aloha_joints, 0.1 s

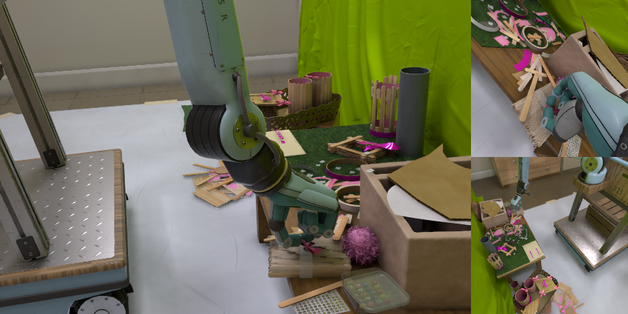R joints 63 76 2 93 -92 -35 19, 638 -485 22, 1 0 -100, 97 26 1, 0, tips 18 37 106, 19 54 108, 7 44 64, -10 42 57, -22 41 52. Torso joints 323. Camera 429 -1150 458, 16 91 -39, 98 -20 -5
[1.098, 1.326, 0.027, 1.621, -1.614, -0.614, 0.323, 0.00, 0.018, 0.037, 0.106, 0.019, 0.054, 0.108, 0.007, 0.044, 0.064, -0.010, 0.042, 0.057, -0.022, 0.041, 0.052, 0.323]

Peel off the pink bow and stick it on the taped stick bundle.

[1.097, 1.329, 0.027, 1.618, -1.614, -0.613, 0.325, 0.00, 0.018, 0.040, 0.105, 0.019, 0.051, 0.106, 0.007, 0.045, 0.064, -0.011, 0.043, 0.057, -0.021, 0.041, 0.052, 0.323]
